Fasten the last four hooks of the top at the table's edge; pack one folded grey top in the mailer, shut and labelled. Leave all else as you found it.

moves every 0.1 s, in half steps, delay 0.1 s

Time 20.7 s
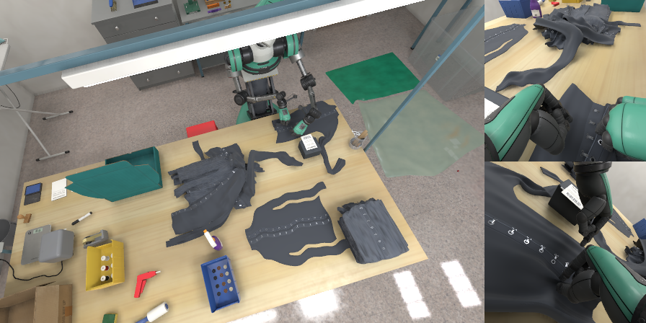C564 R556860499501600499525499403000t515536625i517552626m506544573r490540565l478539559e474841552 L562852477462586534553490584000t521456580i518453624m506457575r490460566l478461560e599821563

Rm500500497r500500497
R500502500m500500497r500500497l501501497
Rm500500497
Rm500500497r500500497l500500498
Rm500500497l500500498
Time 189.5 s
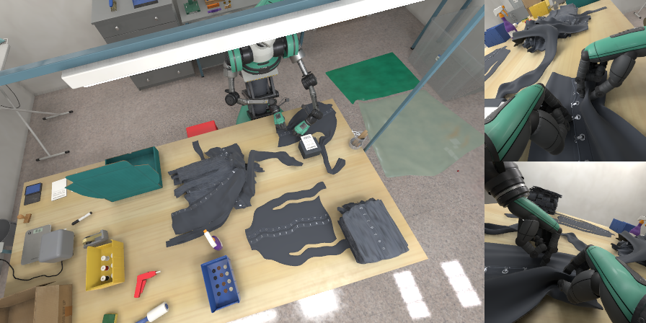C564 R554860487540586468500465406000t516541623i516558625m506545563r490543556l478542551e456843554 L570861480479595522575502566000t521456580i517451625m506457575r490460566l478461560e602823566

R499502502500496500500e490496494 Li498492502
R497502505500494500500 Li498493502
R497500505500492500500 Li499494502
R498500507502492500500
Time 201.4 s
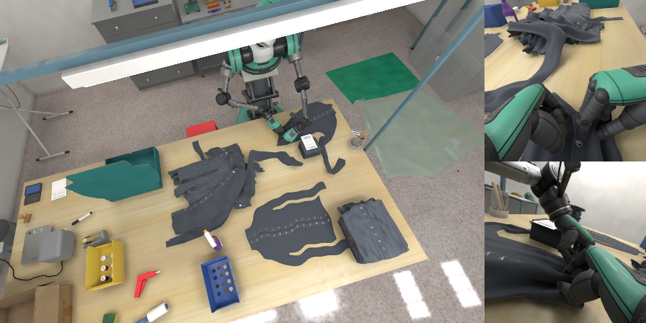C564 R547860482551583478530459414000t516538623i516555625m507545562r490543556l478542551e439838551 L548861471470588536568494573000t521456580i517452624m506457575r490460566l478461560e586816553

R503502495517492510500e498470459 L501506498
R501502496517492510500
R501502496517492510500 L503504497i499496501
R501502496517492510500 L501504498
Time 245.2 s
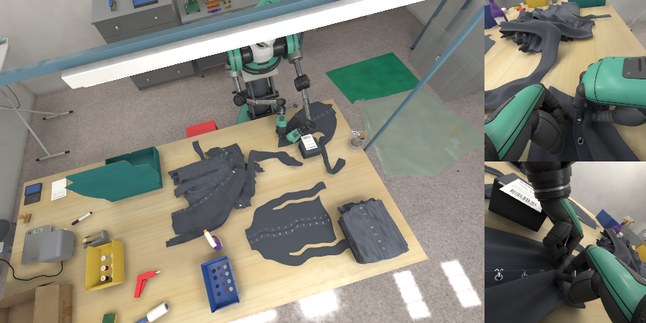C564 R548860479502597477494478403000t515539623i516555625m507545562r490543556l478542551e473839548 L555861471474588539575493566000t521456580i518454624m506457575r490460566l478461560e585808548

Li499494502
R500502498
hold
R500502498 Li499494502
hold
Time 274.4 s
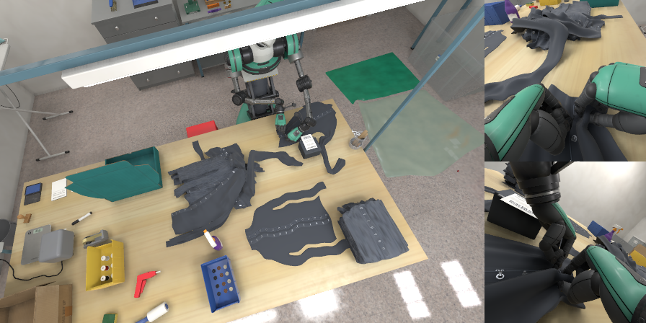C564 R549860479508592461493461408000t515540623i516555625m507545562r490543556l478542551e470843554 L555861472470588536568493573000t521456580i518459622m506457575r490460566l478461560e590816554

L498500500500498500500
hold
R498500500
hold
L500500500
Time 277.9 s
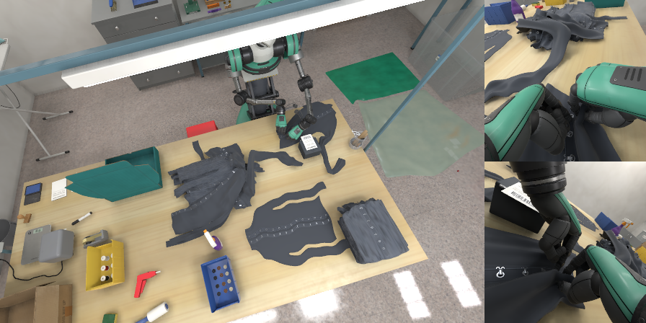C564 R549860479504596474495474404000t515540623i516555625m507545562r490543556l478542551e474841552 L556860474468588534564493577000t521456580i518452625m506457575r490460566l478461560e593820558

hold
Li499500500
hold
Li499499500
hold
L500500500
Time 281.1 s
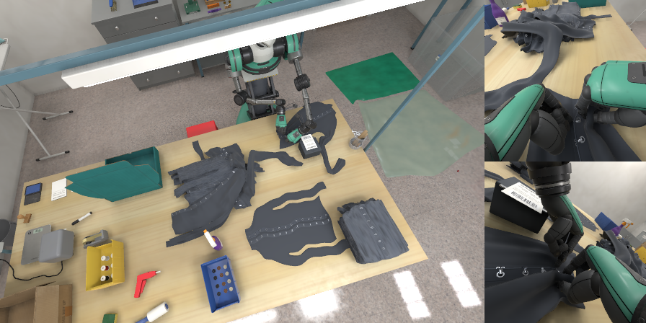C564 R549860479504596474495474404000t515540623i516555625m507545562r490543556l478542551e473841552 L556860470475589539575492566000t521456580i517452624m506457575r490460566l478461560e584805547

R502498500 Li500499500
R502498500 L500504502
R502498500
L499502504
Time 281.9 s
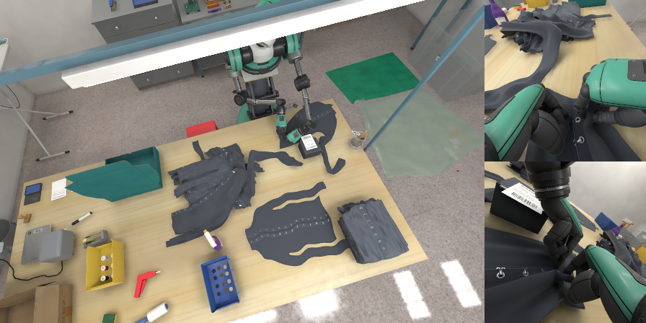C564 R549860479504596474495474404000t515540623i516555625m507545562r490543556l478542551e474841552 L555861470475589539575493566000t521456580i518454624m506457575r490460566l478461560e584807547

Li499496501
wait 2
L499502502i499495502
R502500500 L497502503
L495504503i499495502
L495504503
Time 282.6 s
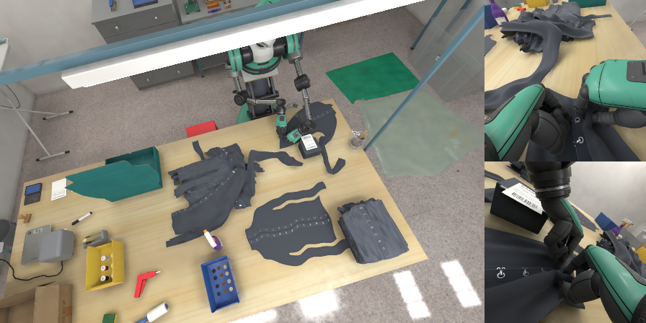C564 R549860479504596474495474404000t515540623i516555625m507545562r490543556l478542551e474841552 L555861470475589539575493566000t521456580i517453624m506457575r490460566l478461560e584807548

R502502500
Li499495501
R500502500
hold
Li499494502
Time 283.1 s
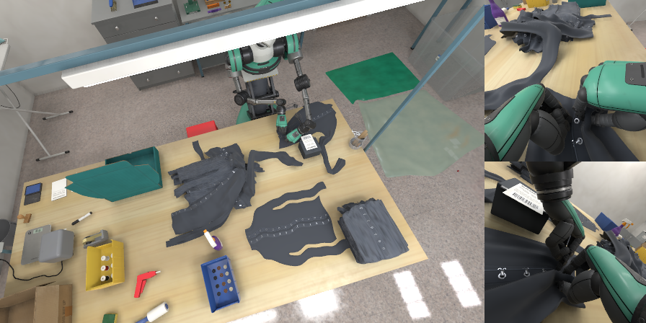C564 R550860479504596474495474404000t515540623i516555625m507545562r490543556l478542551e474841552 L555861470475589539575493566000t521456580i517453624m506457575r490460566l478461560e585808548

R500502500 Li499493502
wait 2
R500502500502500501500 Li499495501
R500500500505500505500
R500500500508500506500 Li499494502
R502500500508500506500 Li499493502
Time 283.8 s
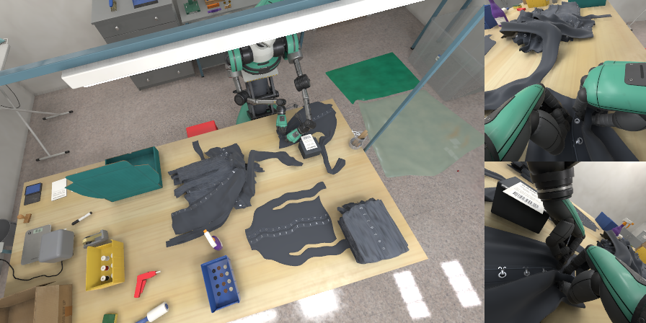C564 R549860479503597475495475403000t515540623i516555625m507545562r490543556l478542551e475841551 L555861470475589539575493566000t521456580i517453624m506457575r490460566l478461560e585808548

R502502500508500506500
R500500500508500506500
R500500498505500505500 Li499494501
R500502500
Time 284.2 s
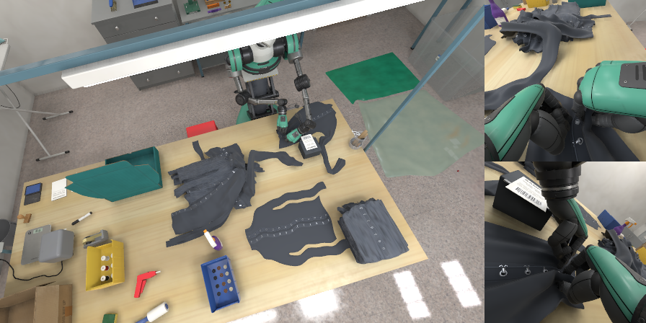C564 R549860479499598480496480402000t515540623i516555625m507545562r490543556l478542551e477839550 L555861470475589539575493566000t521456580i517452625m506457575r490460566l478461560e585808548

R500502500
Li499493502
hold
L498500500
L498496499i499494501
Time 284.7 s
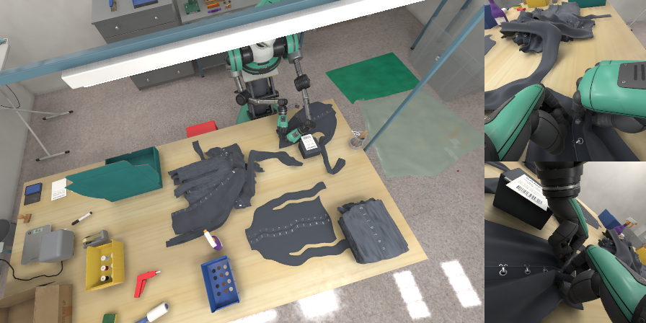C564 R549860479498598481496481402000t515540623i516555625m507545562r490543556l478542551e478839550 L555861470475589539575493566000t521456580i517452625m506457575r490460566l478461560e585808548

L496494493
L493494487
L493496489i499497500
Li500501500
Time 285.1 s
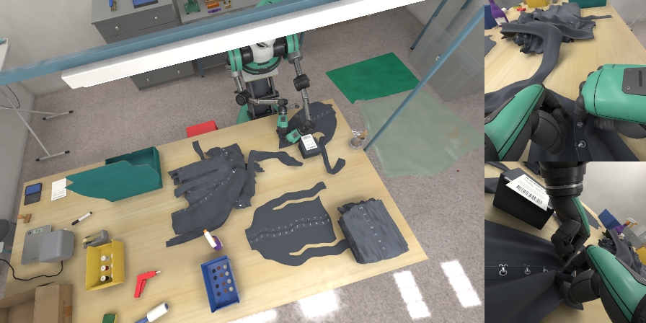C564 R549860479498598481496481402000t515540623i516555625m507545562r490543556l478542551e477839550 L554860469475588539575492566000t521456580i517450625m506457575r490460566l478461560e583805546

Li500501500
hold
hold
L500506500
L500510502
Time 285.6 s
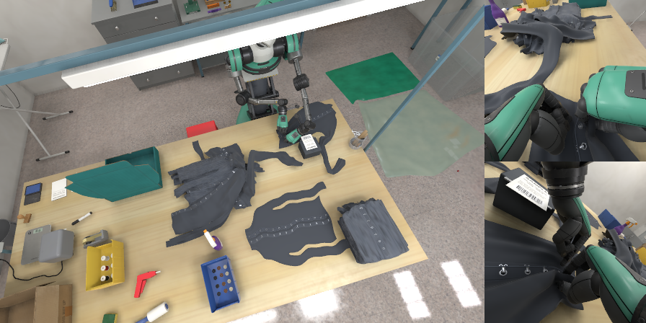C564 R549860479498598481496481402000t515540623i516555625m507545562r490543556l478542551e477839550 L554860469475589539575492566000t521456580i517452625m506457575r490460566l478461560e582803545

R500498500500500498500 L500508502
R500496500
R500496498500500498500 L501504504
L499504506
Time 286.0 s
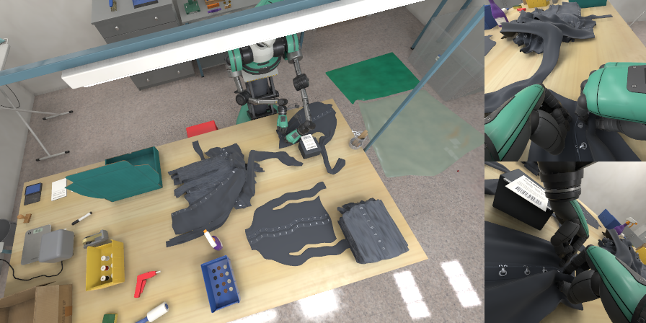C564 R549860479498598481496481402000t515540623i516555625m507545562r490543556l478542551e477839550 L554861469475589539575493566000t521456580i517452624m506457575r490460566l478461560e581803545

hold
L499504506
L499502506
L499504506
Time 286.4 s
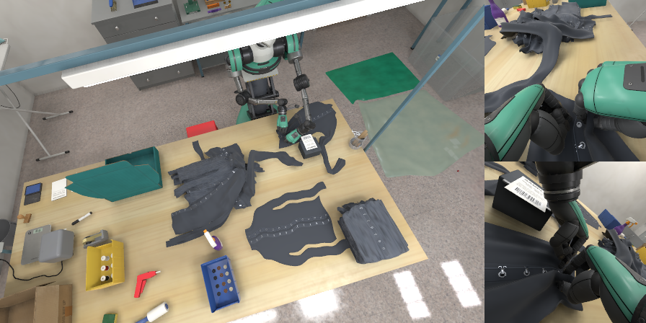C564 R549860479499598481496481402000t515540623i516555625m507545562r490543556l478542551e477839550 L554861469475589539575493566000t521456580i517453624m506457575r490460566l478461560e583806547

R500502500 L499504506
hold
R500504500
hold
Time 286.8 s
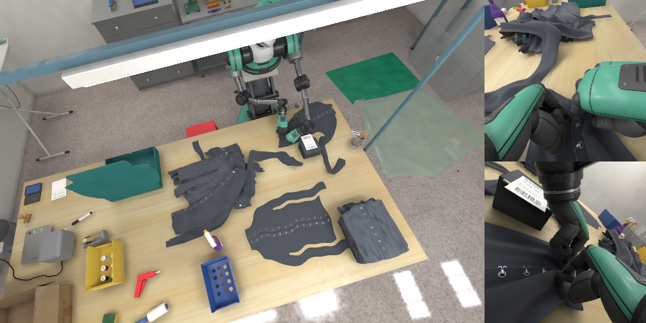C564 R549860479499598481496481402000t515540623i516555625m507545562r490543556l478542551e477839550 L553861470475589539575493566000t521456580i517453624m506457575r490460566l478461560e584808548

hold
hold
R500500500495500497500
R499500502490500492500
R497498503485500491500 Li500498500
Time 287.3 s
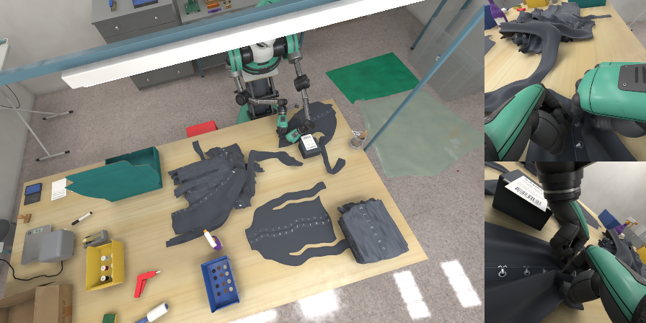C564 R549860479499598480496480402000t515540623i516555625m507545562r490543556l478542551e477839550 L553861470475589539575493566000t521456580i517453624m506457575r490460566l478461560e584808548

R499496502484500492500
R499496502484502492500
R499496504486502493500 Li499497501
R499498504491500496500
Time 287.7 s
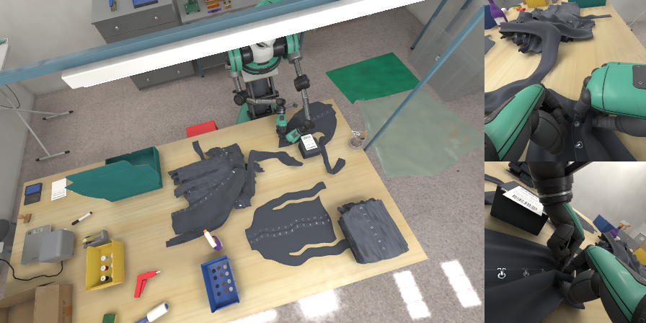C564 R549859479505595469494469405000t515540623i516555625m507545562r490543556l478542551e473842553 L553861470475589539575493566000t521456580i518453624m506457575r490460566l478461560e584808548

Li499496501
hold
hold
R501500498507500502500 Li499496501
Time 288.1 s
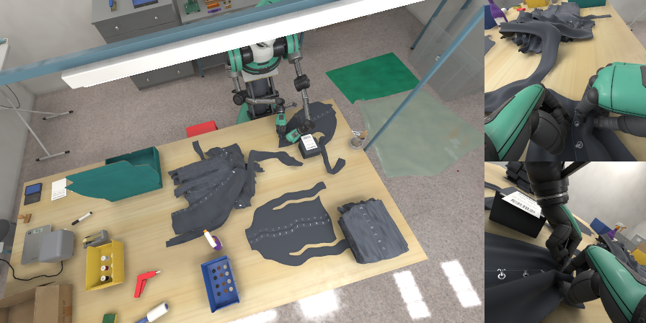C564 R549859479507594465494466406000t515540623i516555625m507545562r490543556l478542551e472842554 L553861470475589539575493566000t521456580i517453624m506457575r490460566l478461560e584808548

R501502496512500505500 Li499495501
R501502496516500506500e515488484
R501504496516500508500
R501502496515500509500 Li499494502
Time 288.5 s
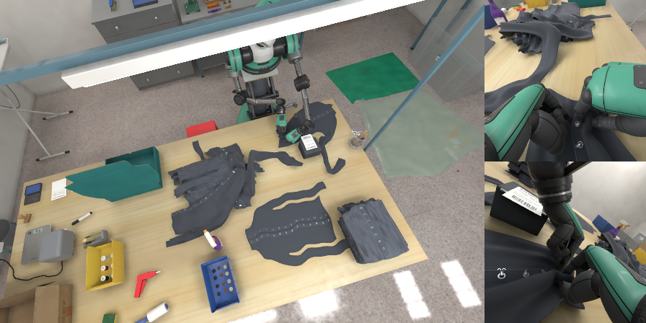C564 R549860479504596472494472404000t515540623i516555625m507545562r490543556l478542551e474841552 L553861470475589539575493566000t521456580i517453624m506457575r490460566l478461560e584808548

R503504497515498509500
hold
hold
Li499496501
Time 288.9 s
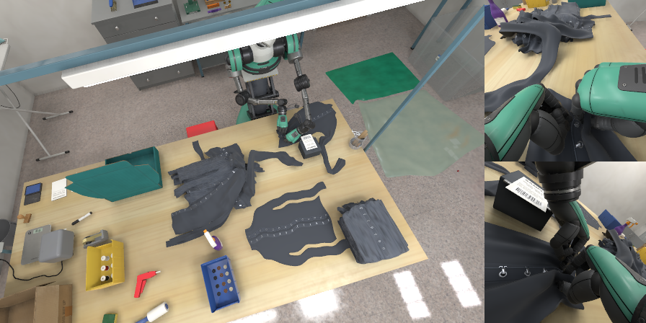C564 R550860479499598480496480402000t515540623i516555625m507545562r490543556l478542551e477839550 L554861470475589539575493566000t521456580i517452625m506457575r490460566l478461560e584808548

hold
hold
L506496501
L513490503498500499500i499497501
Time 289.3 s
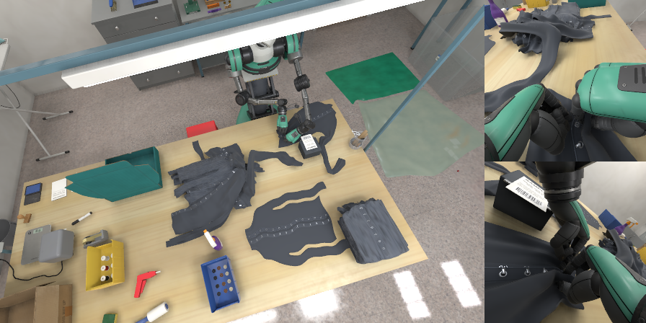C564 R550860479499598480496480402000t515540623i516555625m507545562r490543556l478542551e477839550 L554861470475589539575493566000t521456580i517451625m506457575r490460566l478461560e584808548

L521490503496500499500
L524496506494500499500i500501500
L521504509494500499500i501503499
L515512509i501504499
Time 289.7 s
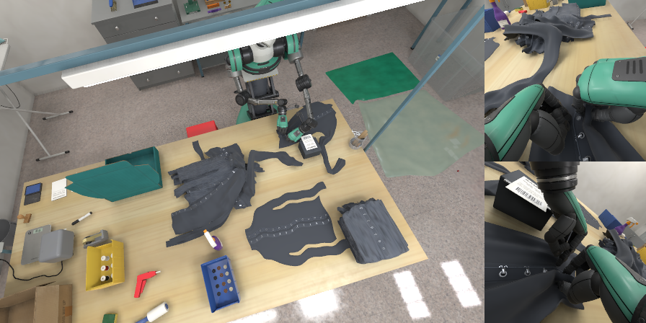C564 R550860479499598480496480402000t515540623i516555625m507545562r490543556l478542551e477839550 L557859471475590537575494566000t521456580i517448626m506457575r490460566l478461560e587810550

L508510506498500499500
L502504501
hold
hold
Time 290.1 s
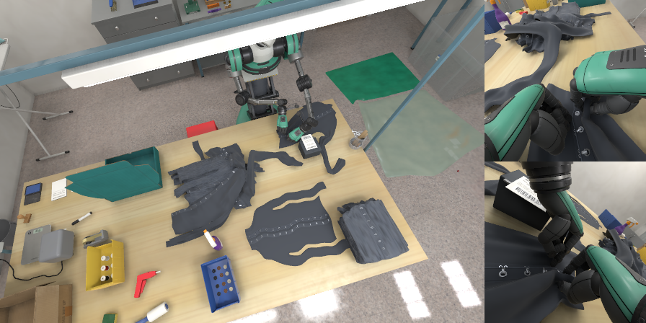C564 R549860479499598480496480402000t515540623i516555625m507545562r490543556l478542551e477839550 L559861472476591534575495566000t521456580i517451625m506457575r490460566l478461560e590813552

R500500498 L507498502496500499500
L509492504491500498500e525516519
L512498507489500497500i499501500e528518522
L508504508e518514516
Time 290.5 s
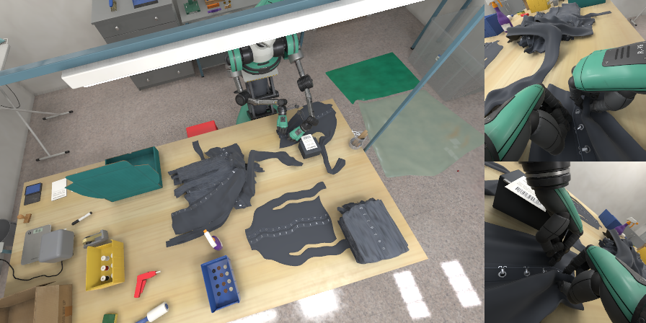C564 R549860479499598481496481402000t515540623i516555625m507545562r490543556l478542551e477839550 L560860472477592531575497566000t521456580i517452625m506457575r490460566l478461560e592815554

R500498500 L505506505
R500498500 L502504501
R503496497 L500502500500500500500
R503498495
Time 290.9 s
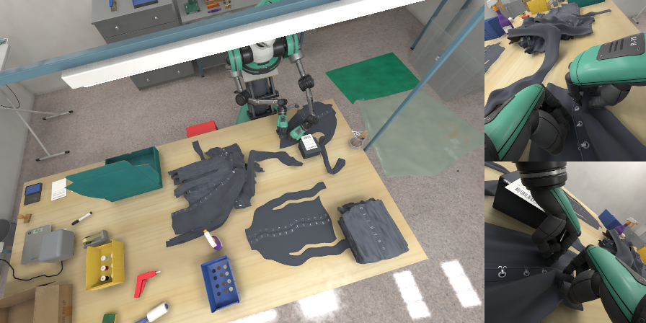C564 R549860479499598481496481402000t515540623i516555625m507545562r490543556l478542551e477839550 L561861473477593529575498566000t521456580i517452624m506457575r490460566l478461560e594816556

R503498497
Li500499500
hold
hold
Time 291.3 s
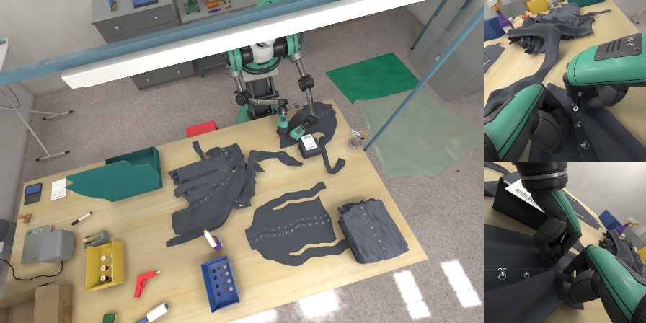C564 R550860478499598481496481402000t515540623i516555625m507545562r490543556l478542551e477839550 L561861473477593529575498566000t521456580i517452624m506457575r490460566l478461560e594816556

R501500498
R501500496
R501502496
R501504498 Li500501500
hold
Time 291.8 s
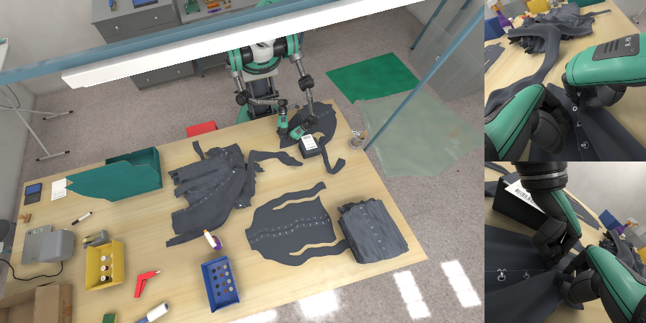C564 R550860478499598481496481402000t515540623i516555625m507545562r490543556l478542551e478839549 L561861473477593529575498566000t521456580i517452624m506457575r490460566l478461560e594816556

Li500502499
Li500502499
Li500502499
Li500502499
R500500500495500497500 Li501503499
R499498502488502493500 Li501504498
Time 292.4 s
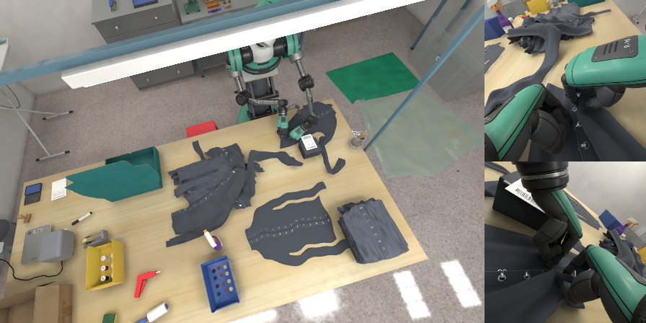C564 R550860478499598481496481402000t515540623i516555625m507545562r490543556l478542551e478839549 L561861473477593529575498566000t521456580i518454623m506457575r490460566l478461560e594816556

R497496505481502490500 L500502500i501504498
R496494507479502489500 Li500504498
R497494505481500490500 Li500503499
Li500503499
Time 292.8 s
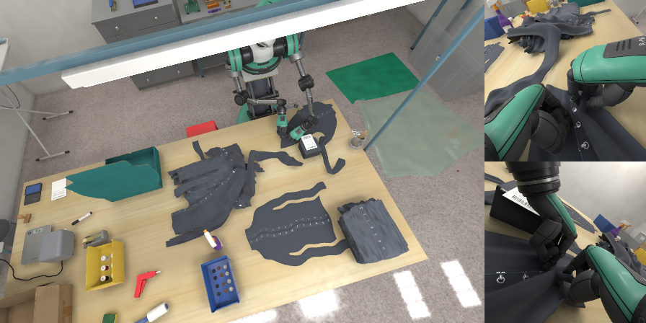C564 R550859478504596472494472404000t515540623i516555625m507545562r490543556l478542551e474841552 L561861473477593529575498566000t521456580i518458622m506457575r490460566l478461560e594816556

hold
Li500503499
hold
Li500502499
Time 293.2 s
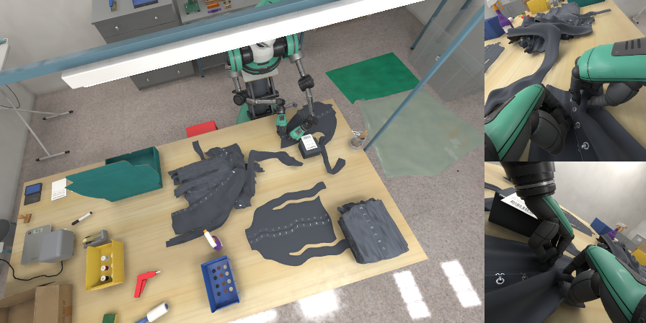C564 R550859478507594466493466406000t515540623i516555625m507545562r490543556l478542551e472842553 L561861473477593529575498566000t521456580i519460621m506457575r490460566l478461560e594816556

L502494500
L502490500i500501499
L502486500i500499500
L500486500i499493503
R499500502502498501500 L493490496504500501500i498492504
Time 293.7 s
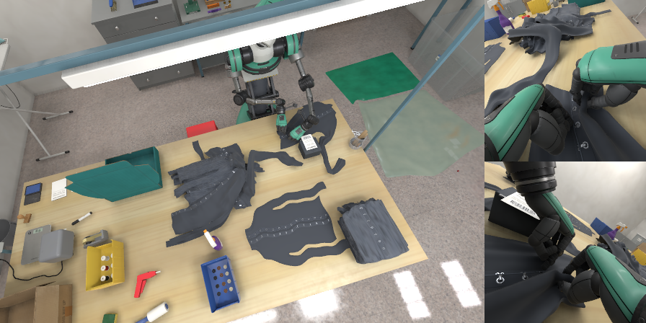C564 R550859478507594466493466406000t515540623i516555625m507545562r490543556l478542551e472842553 L561860473477593529575498566000t521456580i519461621m506457575r490460566l478461560e594816556

R497500505507496504500 L484496492509500502500
R497500505510494506500 L476500487511500503500
R497500505510494506500 L474502488511500503500
R498500507509494504500 L477500489511500503500
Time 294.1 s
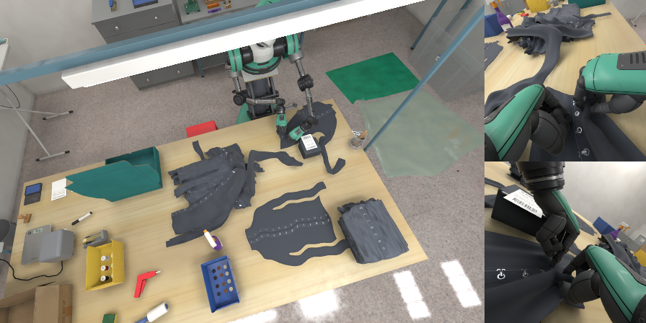C564 R550859479506595469496469405000t515540623i516555625m507545562r490543556l478542551e472842552 L559859472476592532575496566000t521456580i517453624m506457575r490460566l478461560e591813552

R498498507509496504500 L479500491509500502500
R497498505507498502500 L486500495506500501500
L493500498
R500500500
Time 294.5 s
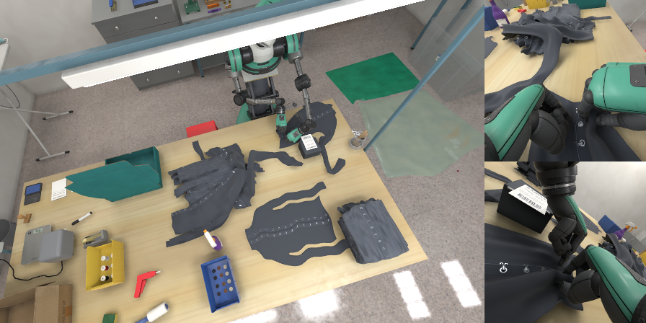C564 R549859480504597476500476403000t515540623i516555625m507545562r490543556l478542551e473841552 L555859470474589539575493566000t521456580i517452624m506457575r490460566l478461560e585806547

L500498500
hold
hold
L501504504498500500500
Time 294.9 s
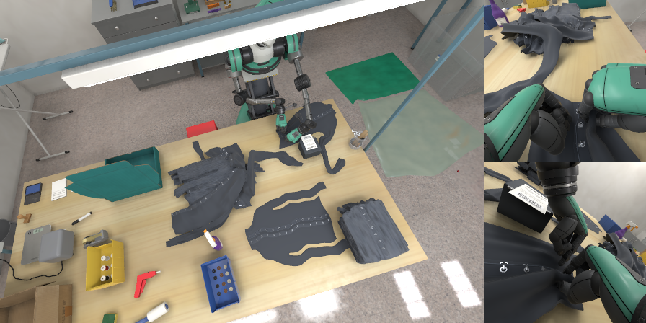C564 R549859480504597476500476403000t515540623i516555625m507545562r490543556l478542551e473841552 L555859470475588539575492566000t521456580i517452624m506457575r490460566l478461560e585806547

L502508508
L502512510498500499500
L501510506
R503498495502502501500 L501508504
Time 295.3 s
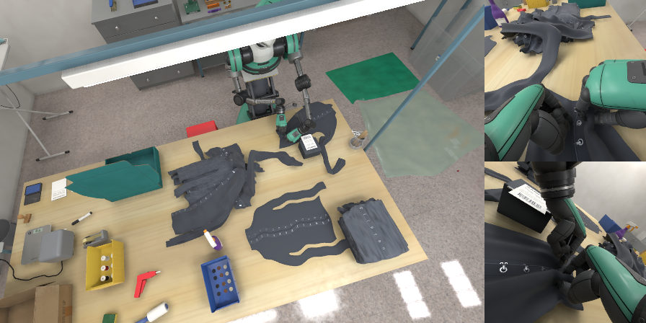C564 R549859480504597476500476403000t515540623i516555625m507545562r490543556l478542551e473841552 L555860471475589538575493566000t521456580i517452624m506457575r490460566l478461560e586809549

R506498492505504505500
R508498490508506506500 Li500499500
R506502490510508506500
R504504493509506502500e513486485
